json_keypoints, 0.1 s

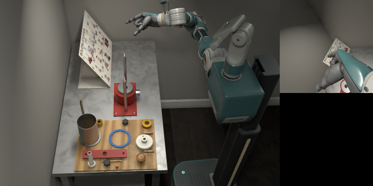R 424 -346 500, 88 27 -39, 23 -96 -13, 72, tips 15 -12 123, 15 106 124, 6 44 75, -10 40 67, -21 39 60. Base. Camera 518 886 1428, -7 -66 -75, -99 11 0
{"arm": {"points": [318.6, -378.1, 547.2, 413.7, -301.9, 506.3, 435.0, -390.6, 494.1], "thumb": [15.1, -12.3, 123.0], "index": [15.3, 105.5, 123.8], "middle": [6.0, 43.8, 74.6], "ring": [-10.0, 40.0, 66.6], "little": [-21.0, 38.8, 59.8]}, "base": [0.0, 0.0, 0.000]}

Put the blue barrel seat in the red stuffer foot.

{"arm": {"points": [328.7, -369.8, 530.4, 419.2, -290.9, 490.9, 441.7, -365.3, 473.9], "thumb": [15.1, -2.3, 125.0], "index": [15.3, 95.5, 125.8], "middle": [5.8, 43.3, 75.1], "ring": [-10.1, 40.2, 66.5], "little": [-20.7, 38.6, 59.9]}, "base": [-0.2, 0.2, 0.000]}
